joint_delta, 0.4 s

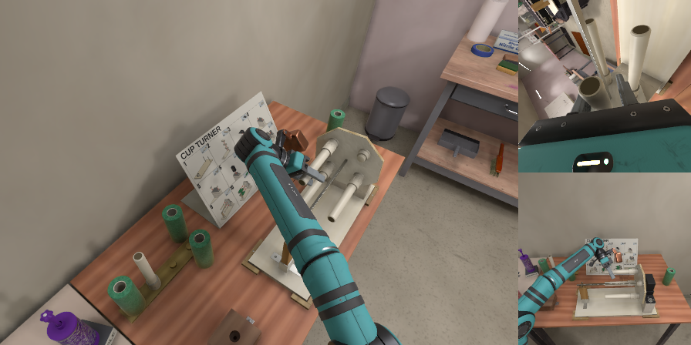R joints 51 20 73 -52 108 37, 388 -667 221, -79 -22 -57, 61 -19 -77, 41. Base. Camera 373 -38 948, 19 -63 -76, -95 -30 2

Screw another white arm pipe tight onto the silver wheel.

R490523443496527480499 B500500500
